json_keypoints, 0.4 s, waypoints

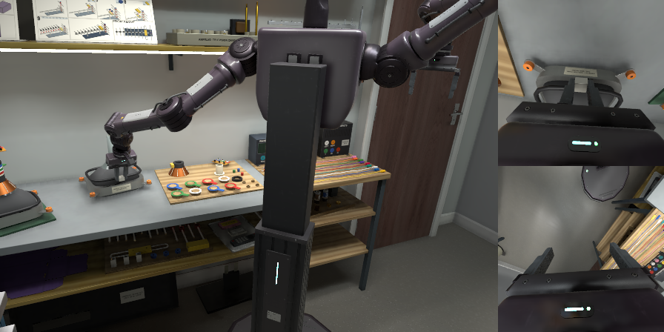R 285 -360 506, 0 0 -100, 19 98 0, 110. L 18 762 90, 18 30 -94, -86 51 0, 23. Base. Camera -1006 -219 661, 87 34 -36, 38 -93 3
{"right": {"points": [284.8, -360.2, 625.8, 272.8, -424.1, 505.8, 297.9, -296.5, 505.9]}, "left": {"points": [-3.3, 726.6, 202.2, -0.6, 773.2, 89.6, 36.4, 751.2, 89.6]}, "base": [0.0, 0.0, 0.000]}

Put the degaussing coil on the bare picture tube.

{"right": {"points": [284.9, -360.2, 625.9, 272.8, -423.9, 505.8, 297.9, -296.4, 506.0]}, "left": {"points": [-4.6, 725.0, 186.6, 8.0, 766.7, 74.3, 26.2, 755.7, 74.3]}, "base": [0.0, -0.2, 0.000]}
